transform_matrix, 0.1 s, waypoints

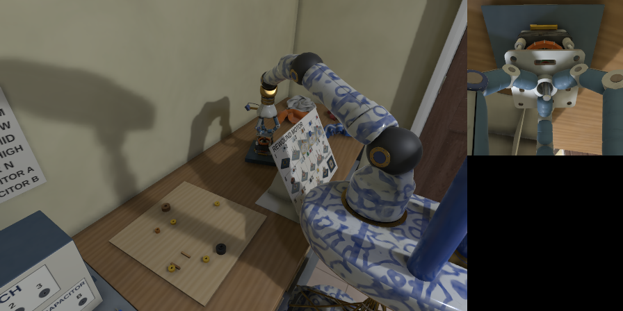R 580 -344 125, 3 -2 -100, -19 -98 1, 20, tips 0 -18 132, 15 8 132, -16 9 132. Base. Camera 65 635 681, 49 -69 -53, -82 -58 0
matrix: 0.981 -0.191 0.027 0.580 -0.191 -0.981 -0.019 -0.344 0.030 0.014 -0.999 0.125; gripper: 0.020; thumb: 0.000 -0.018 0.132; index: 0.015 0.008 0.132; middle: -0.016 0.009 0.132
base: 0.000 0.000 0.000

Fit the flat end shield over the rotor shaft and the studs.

matrix: 0.981 -0.191 0.022 0.579 -0.191 -0.982 -0.015 -0.345 0.024 0.010 -1.000 0.116; gripper: 0.005; thumb: 0.000 -0.009 0.126; index: 0.001 0.002 0.122; middle: -0.001 0.002 0.122
base: 0.000 0.001 0.000
